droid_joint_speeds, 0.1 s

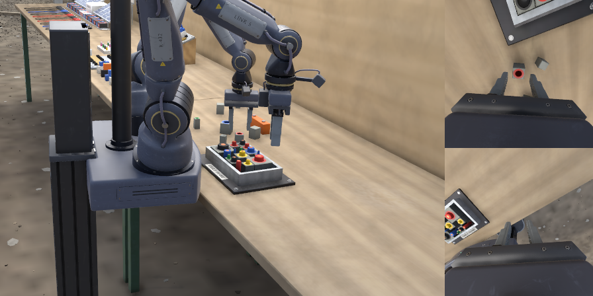R joints 17 -9 4 122 -21 63 13, 290 -322 1083, 0 0 -100, -30 -95 0, 33. L joints 14 30 10 119 -43 37 -74, 390 244 915, 0 0 -100, -97 25 0, 47. Torso joints 575. Base. Camera -196 -1515 1534, 27 90 -35, 96 -27 5

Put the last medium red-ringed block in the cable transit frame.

[0.00, 0.02, 0.00, -0.01, 0.00, 0.00, 0.01, 0.70, -0.06, 0.27, -0.14, -0.03, -0.20, -0.22, 0.18, 0.57, -0.001, 0.000, 0.000, 0.00]
